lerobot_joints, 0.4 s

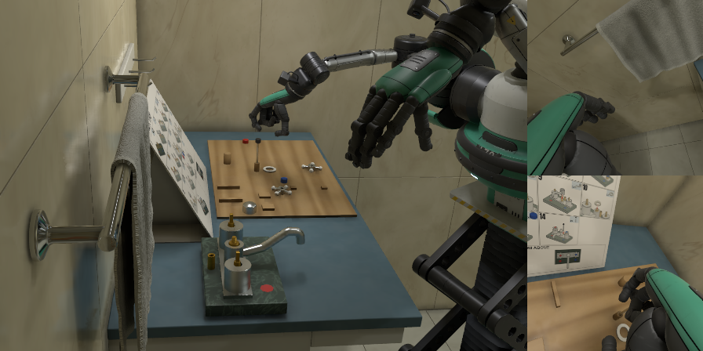R joints 97 119 -89 130 55 -74 84, 352 -530 149, 12 7 -99, 43 -90 -1, 29, tips 16 16 107, 16 78 108, 6 43 75, -10 40 66, -22 39 59. L joints 99 40 -45 93 62 -108 37, 560 206 402, 0 0 -100, -100 0 0, 96, tips 15 12 123, 21 -106 124, 4 -106 125, -13 -107 122, -28 -104 102. Torso joints 211. Base. Camera 1053 780 669, -43 -81 -39, -89 45 5
{"right_j1.pos": 96.7, "right_j2.pos": 118.5, "right_j3.pos": -89.1, "right_j4.pos": 130.0, "right_j5.pos": 55.2, "right_j6.pos": -74.1, "right_j7.pos": 84.3, "right_grip.pos": 30, "right_thumb_x.pos": 16.3, "right_thumb_y.pos": 16.2, "right_thumb_z.pos": 106.9, "right_index_x.pos": 16.0, "right_index_y.pos": 77.6, "right_index_z.pos": 107.6, "right_middle_x.pos": 5.9, "right_middle_y.pos": 43.4, "right_middle_z.pos": 74.7, "right_ring_x.pos": -9.9, "right_ring_y.pos": 39.9, "right_ring_z.pos": 65.9, "right_little_x.pos": -21.6, "right_little_y.pos": 39.0, "right_little_z.pos": 59.2, "left_j1.pos": 99.4, "left_j2.pos": 39.7, "left_j3.pos": -45.4, "left_j4.pos": 92.5, "left_j5.pos": 61.9, "left_j6.pos": -108.0, "left_j7.pos": 37.2, "left_grip.pos": 100, "left_thumb_x.pos": 15.1, "left_thumb_y.pos": 12.0, "left_thumb_z.pos": 123.1, "left_index_x.pos": 21.1, "left_index_y.pos": -105.7, "left_index_z.pos": 124.2, "left_middle_x.pos": 4.0, "left_middle_y.pos": -106.2, "left_middle_z.pos": 125.3, "left_ring_x.pos": -12.5, "left_ring_y.pos": -106.9, "left_ring_z.pos": 121.5, "left_little_x.pos": -28.1, "left_little_y.pos": -104.4, "left_little_z.pos": 102.2, "t1.pos": 211.4, "forward.pos": 0.0, "left.pos": 0.0, "turn_left.pos": 0.0}

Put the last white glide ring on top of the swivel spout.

{"right_j1.pos": 97.1, "right_j2.pos": 129.7, "right_j3.pos": -96.4, "right_j4.pos": 123.7, "right_j5.pos": 55.5, "right_j6.pos": -57.2, "right_j7.pos": 74.6, "right_grip.pos": 30, "right_thumb_x.pos": 16.2, "right_thumb_y.pos": 16.2, "right_thumb_z.pos": 106.8, "right_index_x.pos": 16.0, "right_index_y.pos": 77.7, "right_index_z.pos": 107.7, "right_middle_x.pos": 5.9, "right_middle_y.pos": 43.1, "right_middle_z.pos": 74.2, "right_ring_x.pos": -10.0, "right_ring_y.pos": 40.0, "right_ring_z.pos": 65.7, "right_little_x.pos": -21.4, "right_little_y.pos": 39.0, "right_little_z.pos": 59.1, "left_j1.pos": 99.3, "left_j2.pos": 39.7, "left_j3.pos": -45.5, "left_j4.pos": 92.5, "left_j5.pos": 61.8, "left_j6.pos": -107.9, "left_j7.pos": 37.2, "left_grip.pos": 100, "left_thumb_x.pos": 15.1, "left_thumb_y.pos": 12.0, "left_thumb_z.pos": 123.1, "left_index_x.pos": 21.1, "left_index_y.pos": -105.7, "left_index_z.pos": 124.2, "left_middle_x.pos": 4.0, "left_middle_y.pos": -106.2, "left_middle_z.pos": 125.3, "left_ring_x.pos": -12.5, "left_ring_y.pos": -106.9, "left_ring_z.pos": 121.5, "left_little_x.pos": -28.1, "left_little_y.pos": -104.4, "left_little_z.pos": 102.2, "t1.pos": 211.7, "forward.pos": -0.1, "left.pos": 0.0, "turn_left.pos": 0.0}
